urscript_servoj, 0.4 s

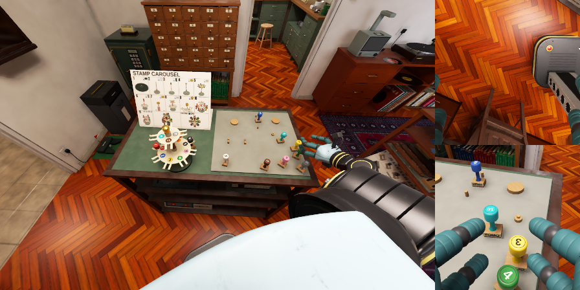R joints -19 -4 71 119 69 -67 35, 302 -558 130, 89 -19 -42, -21 -98 0, 36, tips 19 -26 131, 19 26 131, -19 26 131, -19 -26 131. L joints 37 130 -21 113 -53 97 -85, 291 450 399, 0 0 -100, 0 -100 0, 112, tips 19 66 131, 19 -66 131, -19 -66 131, -19 66 131. Torso joints 749. Base. Head -26 52. Camera 118 -32 622, 55 -27 -79, -44 -90 0
servoj([-0.3367, -0.0710, 1.2459, 2.0771, 1.2110, -1.1693, 0.6055]) # right
rq_move(172) # right
set_thumb([0.019, -0.026, 0.131]) # right
set_index([0.019, 0.026, 0.131]) # right
set_middle([-0.019, 0.026, 0.131]) # right
set_ring([-0.019, -0.026, 0.131]) # right
servoj([0.6462, 2.2607, -0.3645, 1.9716, -0.9226, 1.6925, -1.4806]) # left
rq_move(0) # left
set_thumb([0.019, 0.066, 0.131]) # left
set_index([0.019, -0.066, 0.131]) # left
set_middle([-0.019, -0.066, 0.131]) # left
set_ring([-0.019, 0.066, 0.131]) # left
set_torso([0.749])
set_base([0.000, 0.000, 0.0000])
set_head([-0.4512, 0.9158])

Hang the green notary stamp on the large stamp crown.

servoj([-0.3319, -0.0858, 1.2392, 2.0687, 1.1997, -1.1502, 0.5933]) # right
set_base([0.000, 0.000, -0.0002])
